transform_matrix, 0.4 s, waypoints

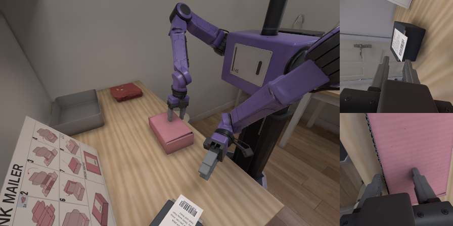R 453 -77 79, 17 2 -99, 98 7 17, 59. L 516 279 124, 82 48 -31, -27 -15 -95, 29. Base. Camera 707 511 550, -29 -77 -57, -92 38 -5
right matrix: -0.077 0.982 0.170 0.453 0.997 0.075 0.018 -0.077 0.005 0.171 -0.985 0.079; gripper: 0.059
left matrix: 0.500 -0.271 0.823 0.516 -0.866 -0.148 0.478 0.279 -0.008 -0.951 -0.309 0.124; gripper: 0.029
base: 0.000 0.000 0.000

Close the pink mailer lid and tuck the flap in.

right matrix: -0.078 0.981 0.177 0.453 0.997 0.078 0.011 -0.079 -0.003 0.177 -0.984 0.069
left matrix: 0.501 -0.272 0.822 0.517 -0.866 -0.149 0.478 0.278 -0.007 -0.951 -0.310 0.123
base: 0.000 0.000 -0.001
